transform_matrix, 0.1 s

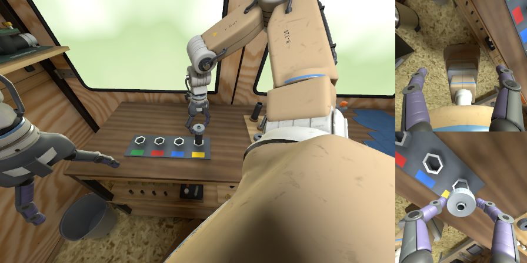R 339 -409 129, 0 0 -100, -27 -96 0, 52, tips 0 -34 146, 0 34 146. L 347 -2 253, 0 0 -100, 0 -100 0, 126, tips 0 75 146, 0 -74 147. Base. Head -52 45. Camera 78 -67 541, 43 -56 -71, -79 -62 0
right matrix: 0.963 -0.270 -0.005 0.339 -0.270 -0.963 -0.003 -0.409 -0.004 0.004 -1.000 0.129; gripper: 0.052; thumb: 0.000 -0.034 0.146; index: 0.000 0.034 0.146
left matrix: 1.000 0.000 -0.002 0.347 0.000 -1.000 0.002 -0.002 -0.002 -0.002 -1.000 0.253; gripper: 0.126; thumb: 0.000 0.075 0.146; index: 0.000 -0.074 0.147
base: 0.000 0.000 0.000
head: -0.907 0.786

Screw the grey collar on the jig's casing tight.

right matrix: 0.902 -0.433 -0.006 0.338 -0.433 -0.902 -0.001 -0.409 -0.005 0.004 -1.000 0.129; gripper: 0.034; thumb: 0.000 -0.029 0.146; index: 0.000 0.029 0.146
left matrix: 1.000 0.000 -0.001 0.347 0.000 -1.000 0.001 -0.002 -0.001 -0.001 -1.000 0.253
